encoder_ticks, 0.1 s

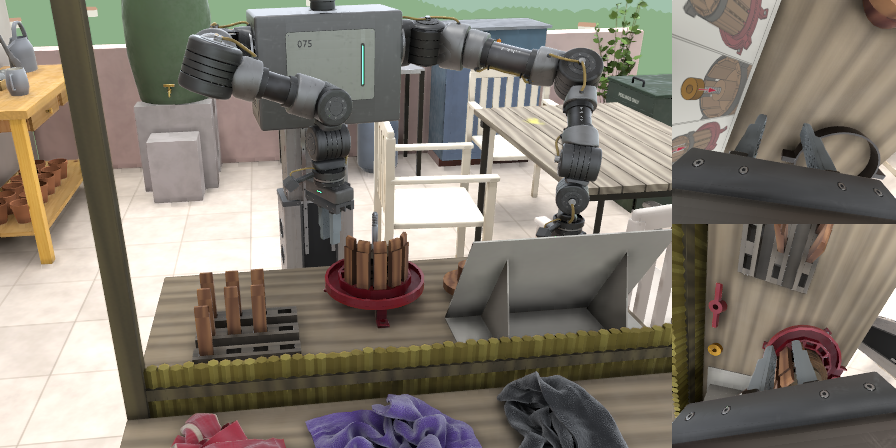R joints 97 10 -111 111 -69 -1 77, 436 -78 218, 0 0 -100, -92 -39 0, 24. L joints 79 56 -122 87 -48 -4 -142, 455 480 50, 0 0 -100, -99 -12 0, 48. Torso joints 868. Base. Camera 1662 -349 802, -89 21 -41, 23 97 -2
3149,2163,785,3315,1262,2041,2923,24,2948,2681,655,3034,1502,2002,434,48,868,0,0,2048

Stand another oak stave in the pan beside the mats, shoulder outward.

3142,2258,767,3340,1267,2020,2945,24,2948,2681,654,3035,1502,2002,434,48,868,0,0,2048
